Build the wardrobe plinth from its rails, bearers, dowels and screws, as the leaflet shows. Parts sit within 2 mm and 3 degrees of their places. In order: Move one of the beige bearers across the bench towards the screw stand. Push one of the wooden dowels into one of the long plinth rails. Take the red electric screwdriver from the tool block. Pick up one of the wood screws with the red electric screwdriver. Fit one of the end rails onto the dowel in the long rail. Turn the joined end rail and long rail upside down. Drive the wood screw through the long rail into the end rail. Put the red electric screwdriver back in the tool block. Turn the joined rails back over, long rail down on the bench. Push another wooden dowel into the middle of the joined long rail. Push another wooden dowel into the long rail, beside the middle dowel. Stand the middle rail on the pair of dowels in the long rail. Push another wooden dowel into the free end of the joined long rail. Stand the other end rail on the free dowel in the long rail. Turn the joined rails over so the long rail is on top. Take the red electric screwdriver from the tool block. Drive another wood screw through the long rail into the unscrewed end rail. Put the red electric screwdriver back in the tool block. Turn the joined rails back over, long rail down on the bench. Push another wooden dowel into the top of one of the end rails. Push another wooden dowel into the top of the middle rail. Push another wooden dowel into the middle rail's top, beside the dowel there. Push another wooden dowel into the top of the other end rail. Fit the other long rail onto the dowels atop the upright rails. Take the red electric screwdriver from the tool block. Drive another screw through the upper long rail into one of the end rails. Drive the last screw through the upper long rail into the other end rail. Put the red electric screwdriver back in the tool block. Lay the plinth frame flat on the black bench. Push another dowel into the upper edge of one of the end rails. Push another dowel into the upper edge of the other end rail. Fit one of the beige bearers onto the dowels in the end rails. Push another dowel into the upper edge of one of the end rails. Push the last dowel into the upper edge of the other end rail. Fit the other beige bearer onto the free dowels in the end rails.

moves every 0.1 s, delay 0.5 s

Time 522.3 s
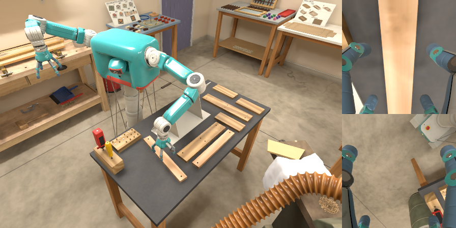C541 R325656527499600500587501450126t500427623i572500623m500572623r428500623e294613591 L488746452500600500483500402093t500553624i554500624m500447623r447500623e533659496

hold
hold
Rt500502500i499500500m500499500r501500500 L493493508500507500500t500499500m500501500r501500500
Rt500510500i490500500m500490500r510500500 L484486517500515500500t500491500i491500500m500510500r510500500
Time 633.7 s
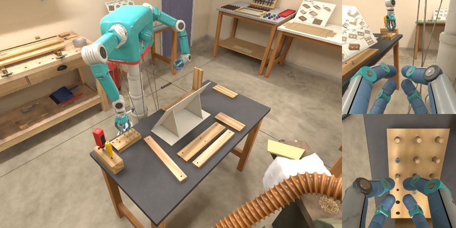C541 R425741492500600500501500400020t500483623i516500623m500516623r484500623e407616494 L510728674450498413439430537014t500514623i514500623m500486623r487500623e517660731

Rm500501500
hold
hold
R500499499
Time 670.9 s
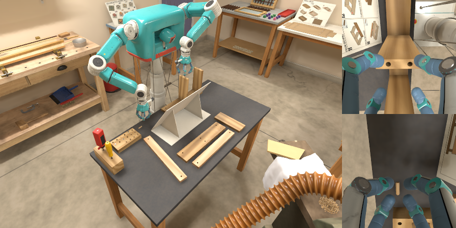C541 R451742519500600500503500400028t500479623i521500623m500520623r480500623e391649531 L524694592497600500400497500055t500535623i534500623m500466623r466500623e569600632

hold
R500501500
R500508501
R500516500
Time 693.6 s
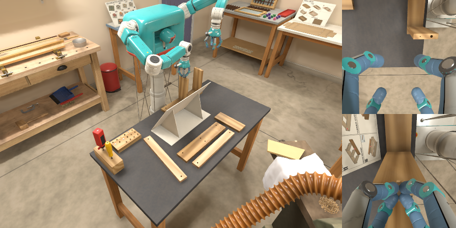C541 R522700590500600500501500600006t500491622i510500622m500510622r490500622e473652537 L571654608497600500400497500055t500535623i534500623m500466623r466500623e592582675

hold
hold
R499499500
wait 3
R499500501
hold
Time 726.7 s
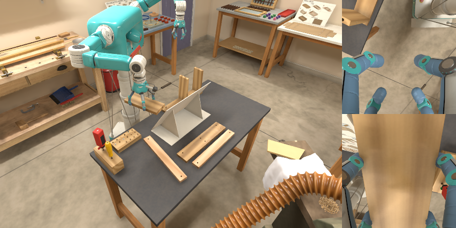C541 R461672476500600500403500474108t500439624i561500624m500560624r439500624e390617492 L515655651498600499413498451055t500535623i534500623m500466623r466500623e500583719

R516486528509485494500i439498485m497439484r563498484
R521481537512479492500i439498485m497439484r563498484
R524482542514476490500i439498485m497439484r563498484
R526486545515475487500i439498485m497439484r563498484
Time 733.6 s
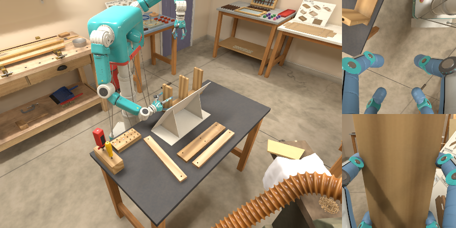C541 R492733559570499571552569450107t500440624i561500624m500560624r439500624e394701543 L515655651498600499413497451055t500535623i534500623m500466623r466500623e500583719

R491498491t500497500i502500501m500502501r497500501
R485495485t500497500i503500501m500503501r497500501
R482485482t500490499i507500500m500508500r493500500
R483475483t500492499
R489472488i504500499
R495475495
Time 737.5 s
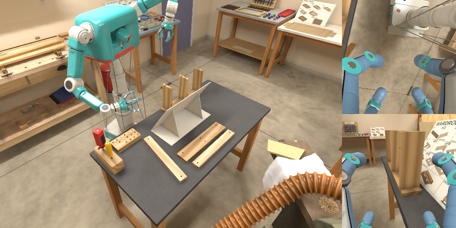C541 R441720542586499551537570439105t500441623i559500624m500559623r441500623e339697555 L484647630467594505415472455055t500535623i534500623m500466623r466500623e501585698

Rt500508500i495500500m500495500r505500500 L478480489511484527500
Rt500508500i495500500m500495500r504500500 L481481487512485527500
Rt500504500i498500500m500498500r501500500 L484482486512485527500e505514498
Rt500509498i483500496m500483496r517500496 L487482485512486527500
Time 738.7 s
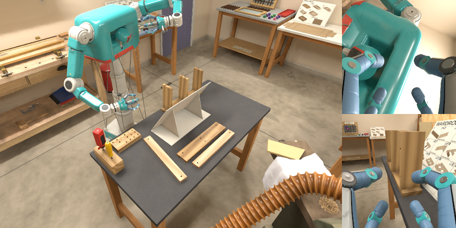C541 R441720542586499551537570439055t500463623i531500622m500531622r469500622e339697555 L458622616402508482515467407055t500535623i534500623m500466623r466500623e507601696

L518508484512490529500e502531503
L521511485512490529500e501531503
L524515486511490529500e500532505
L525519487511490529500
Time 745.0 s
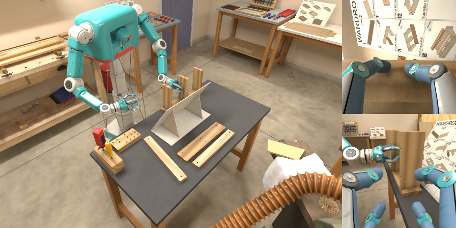C541 R441720542586499551537570439058t500464623i535500623m500535623r464500623e339697555 L522732592571499429450570449027t500518623i522500623m500478624r477500623e476686685

Lt500486493i481500490m500520491r520500491
Lt500474483i466500474m500536476r536500476
Lt500472480i462500467m500539469r539500470
Lt500479486i468500475m500533477r533500478
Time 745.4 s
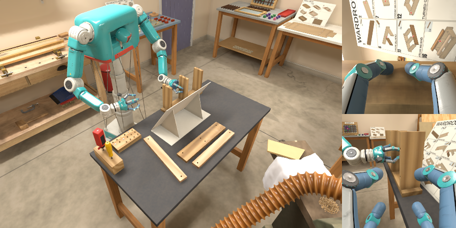C541 R441720542586499551537570439058t500464623i535500623m500535623r464500623e339697555 L522732591571499429450570450029t500519623i518500623m500477623r476500623e476686684

hold
hold
L499486501501500500500e511495508
L499471501502500499500
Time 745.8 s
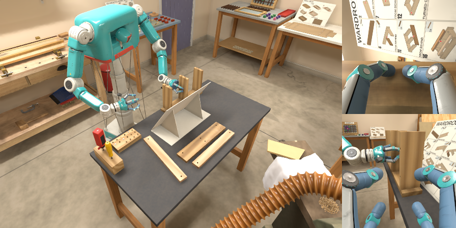C541 R441720542586499551537570439058t500464623i535500623m500535623r464500623e339697555 L523732591571499429450570449022t500515621i516500622m500480622r479500622e476686684

L501451500504500494500t500477483i465500470m500537472r536500473
L500438500507500491500t500474480i462500465m500540467r539500468e525482522
L500431500510499489500t500471477i460500460m500542462r541500463e528476518
L500430499512499488500t500472478i460500461e528472513
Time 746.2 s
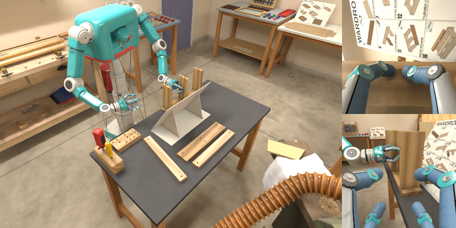C541 R441720542586499551537570439058t500464623i535500623m500535623r464500623e339697555 L523732591571500429450571450022t500515621i516500622m500480622r479500622e476686684

L500431500513500486500e527468509
L499433500514500485500e526465505
L499445500516500483500e522466501
L498458500518500482500e518468498
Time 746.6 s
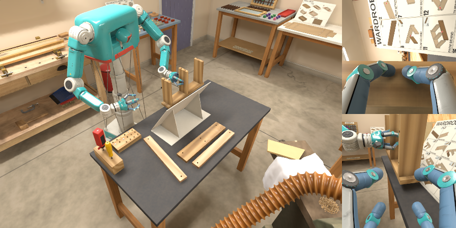C541 R441720542586499551537570439058t500464623i535500623m500535623r464500623e339697555 L522712591571500429456578456021t500515621i516500622m500480622r480500622e485681693

L499470500519500481500e514472496
L499477500519500481500e512474495
L499484500520500481500
L499487500520500480500
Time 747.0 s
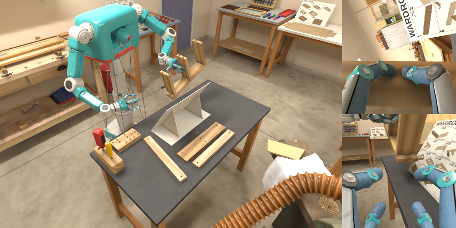C541 R441720542586499551537570439058t500464623i535500623m500535623r464500623e339697555 L522682591571499429478595476021t500515621i516500622m500480622r480500622e499664697

L499493500520500480500
L499498501519499480500
L498503501519499481500
L498506500520500481500
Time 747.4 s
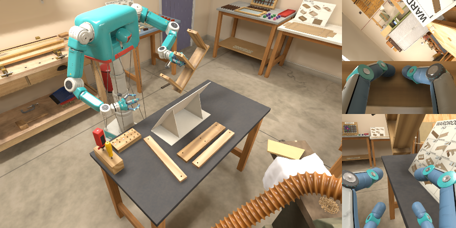C541 R441720542586499551537570439058t500464623i535500623m500535623r464500623e339697555 L522673591570500429505600504022t500515621i516500622m500480622r480500622e504653695

L499507500520500480500e502489490
L499506501520500480500e501490489
L498502501520499481500e501488489
L498500500520499481500t500472479i460499461m501542462r541499464
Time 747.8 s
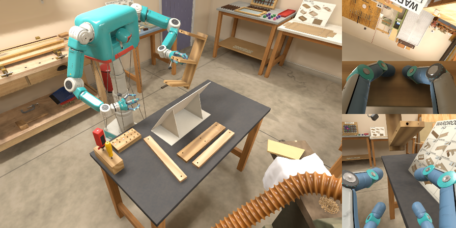C541 R441720542586499551537570439058t500464623i535500623m500535623r464500623e339697555 L522674591570499429533589531022t500515621i516500622m500480622r480500622e506647693

L498498500520500480500i459499460m501542462r541499464
L499498501520500480500
L499498501519500481500e501485490
L499499500519499481500i459499460m501542462r540499464
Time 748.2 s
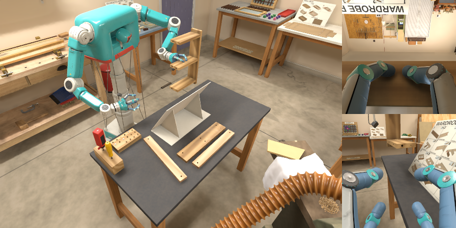C541 R441720542586499551537570439058t500464623i535500623m500535623r464500623e339697555 L523678591570499429553568551022t500515621i516500622m500480622r480500622e506644690

L498502500520499480500i459499460m501542461r540499464
L498505501520499480500i459499460m501542461r540499464
L499510501519500481500i459499460m501542461r540499464e496495484
L499515500519500481500i459499460m501542461r540499464e495499484
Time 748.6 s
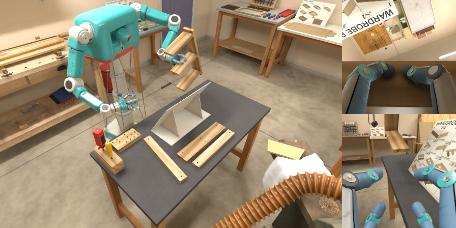C541 R441720542586499551537570439058t500464623i535500623m500535623r464500623e339697555 L522679591570500428569529567022t500515621i516500622m500480622r480500622e506638685

L498524500520499481500i459499460m502542461r541499464e493508484
L498534501519499481500i460499460m502542461r541499464e490517482
L498548501517500483500i460499460m502542461r541499464e485530481
L499556501515500486500i459499460m502542461r541499464
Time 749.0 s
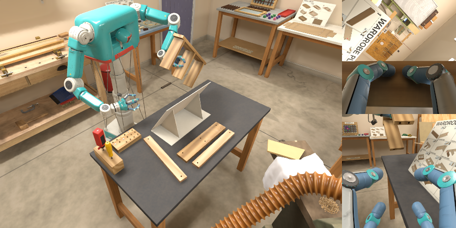C541 R441720542586499551537570439058t500464623i535500623m500535623r464500623e339697555 L522683591570499428571489569022t500515621i516500622m500480622r480500622e505635679

L498558501513499487500i459499460m502542461r541499464e478551494
L498555501512499488500i460499460m502542461r541499464
L498543501509500491500t501473480i460499461m502542461r541499464
L499528501506500494500t501473480i460499460m502542461r541498464e481530501
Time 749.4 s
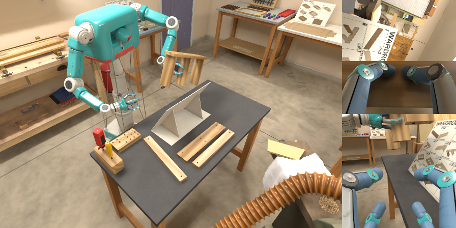C541 R441720542586499551537570439058t500464623i535500623m500535623r464500623e339697555 L522699591570500428563452561022t500515621i516500622m500480622r480500622e501642671

L499514502504499497500t501473480i460499460m502542461r541498464e490518503
Lt501473480i460499460m502542461r541498464
L499496500t501473480i460499460m502542460r540498464
Lt501473480i460499460m502542460r540498464
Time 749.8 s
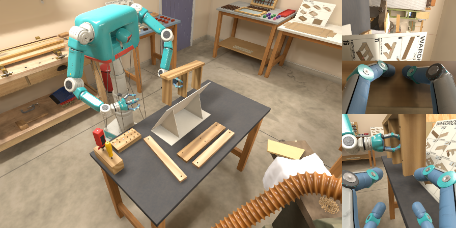C541 R441720542586499551537570439058t500464623i535500623m500535623r464500623e339697555 L522723591570499428552432551022t500515621i516500622m500480622r480500622e490663669

Lt501473480i460499460m502542460r540498464
Lt501473480i460499460m502542460r540498464
L499496501499500501500t501473480i460498460m502542460r540498464
L499495501t501473480i460498460m502542460r540498464
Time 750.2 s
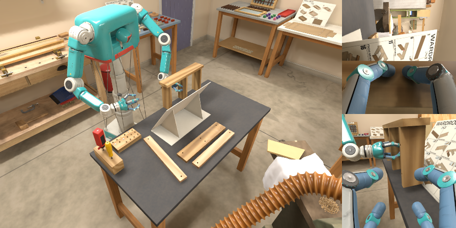C541 R441720542586499551537570439058t500464623i535500623m500535623r464500623e339697555 L522728591570500429550428549022t500515621i516500622m500480622r480500622e487667669

Lt501473480i460498460m502542460r540498464
Li460498460m502542460r540498464
Li460498460m502542460r540498464
Lt501473481i460498460m502542460r540498465
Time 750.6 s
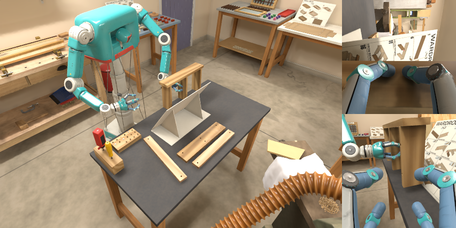C541 R441720542586499551537570439058t500464623i535500623m500535623r464500623e339697555 L522728591570500429550429549022t500515621i516500622m500480622r480500622e488667669

L500499501500501500500t501473481i460498460m502542460r540498465
L503504503500503500500t501474481i460498460m502542460r540498465
L503509503t501474481i460498460m502542460r540498465
L502510502t501474481i460498460m502542460r540498465
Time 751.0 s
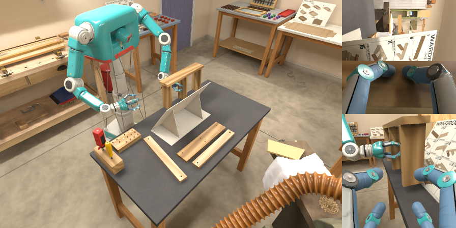C541 R441720542586499551537570439058t500464623i535500623m500535623r464500623e339697555 L522727591570500429551429550022t500515621i516500622m500480622r480500622e488667670

L499508501t501474481i460498460m502542460r540498465
L499507501t501474481i460498460m502542460r540498465e491514503
L499505501t501474481i460498460m502542460r540498465e492513504
L499505501t501474481i460498460m502542460r540498465e493509500
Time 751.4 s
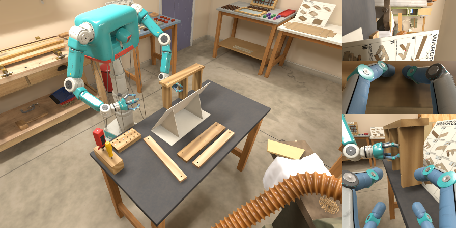C541 R441720542586499551537570439058t500464623i535500623m500535623r464500623e339697555 L524730592568500427552429548022t500515621i516500622m500480622r480500622e487669670

L498503501t501474482i460498460m502542460r540498465
Lt501474482i460498460m502542460r540498465
L499501502499501501500t501474482i460498460m502542460r540498465
Lt501474482i460498460m502542460r540498465
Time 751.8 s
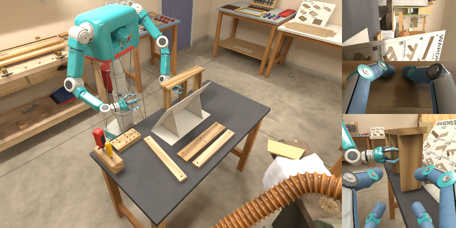C541 R441720542586499551537570439058t500464623i535500623m500535623r464500623e339697555 L524735592568500427552429548022t500515621i516500622m500480622r480500622e482674671

Lt501474482i460498460m502542460r540498464
L498499502t501474482i460498460m502542460r540498464
L498492502t501474482i460498460m502542459r540498464
L498483501500500500500t501474482i460498460m502542459r540498464
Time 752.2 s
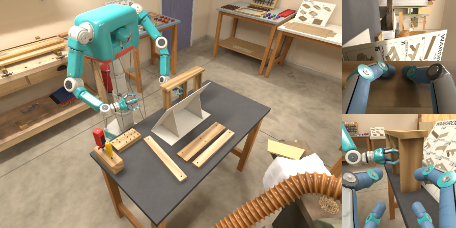C541 R441720542586499551537570439058t500464623i535500623m500535623r464500623e339697555 L524735592568500427551429548022t500515621i516500622m500480622r480500622e482675671

L499476499t501474482i460498460m502543458r540498465
L499476498t501474482i460498460m503542459r540498465
L499484499t501474482i460498460m503542459r540498465
Lt501474482i460498460m503542459r540498465
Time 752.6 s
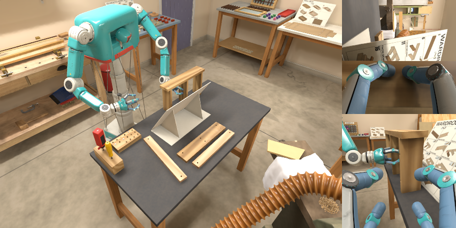C541 R441720542586499551537570439058t500464623i535500623m500535623r464500623e339697555 L524735592568500427552429547022t500515621i516500622m500480622r480500622e482675671

Lt501475482i460498460m503542459r540498465
L499496500t501475482i460498460m503542459r540498465
Lt501475482i460498460m503542459r540498465
L496499502t501475483i460498460m503542459r540498465
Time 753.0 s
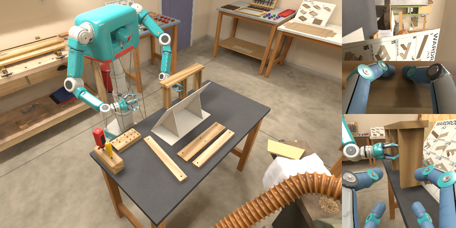C541 R441720542586499551537570439058t500464623i535500623m500535623r464500623e339697555 L523728592568500427552429547022t500515621i516500622m500480622r480500622e489668673

L493504505t501475483i460498460m503542459r540498465
L493509506t501475483i460498460m503542459r540498465
L496510503t501475483i460498460m503542459r540498466
L498509500t501475483i460498460m503542459r540498466
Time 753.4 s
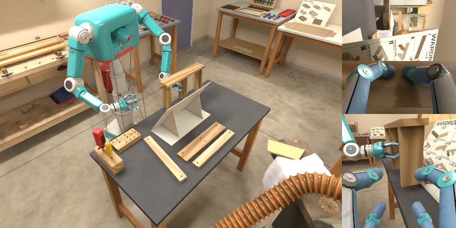C541 R441720542586499551537570439058t500464623i535500623m500535623r464500623e339697555 L523728592568500427552429547022t500515621i516500622m500480622r480500622e489668673

L498507500t501475483i460498460m503542459r540498466
L499505501t501475483i460498460m503542459r540498466e493506495
L499504501t501475483i460498460m503542459r540498466e493505494
L499503500t501475483i460498460m503542459r540498465e494505497
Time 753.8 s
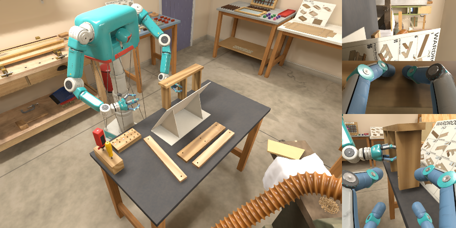C541 R441720542586499551537570439058t500464623i535500623m500535623r464500623e339697555 L522732593568500427551429547022t500515621i516500622m500480622r480500622e486672673

Lt501475483i460498460m503542459r540498465e497504499
L498502502t501475483i460498460m503542459r540497465
Lt501475483i460498460m503542459r540497465
Lt501476484i461499462m502542460r539498467
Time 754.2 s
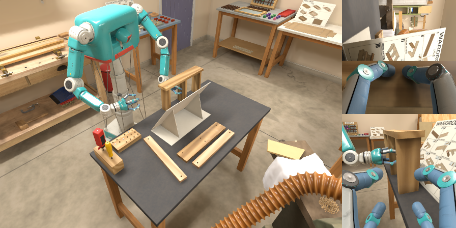C541 R441720542586499551537570439058t500464623i535500623m500535623r464500623e339697555 L522735593568500427551428548022t500515621i516500622m500480622r480500622e482675671

R497494494499500503500 L497504502t500488494i477498486m502525486r522498488
R493487484497500507500 L497504503t500501500i500500501m500500501r500500501
R488478472495501513500 Lt500501500i502500500m500498500r499500500
R484470462494501518500 L495503504t500502500i503500500m500497500r498500500
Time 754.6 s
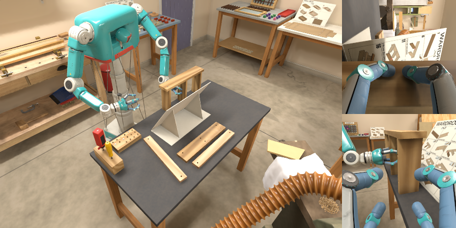C541 R441720542586499551537570439058t500464623i535500623m500535623r464500623e339697555 L522736593568500427551428547022t500515621i516500622m500480622r480500622e482675671

R481466455493501521500 L491502509t500502499i503500499m500497499r497500499
R480465451492501522500 L485501516t500510500i511500500m500492500r492500500
R479467449491502524500 L478496524t500517500i517500500m500485500r485500499
R479471448491503525500 L471489531t500514501i513500501m500489501r490500500e519489520
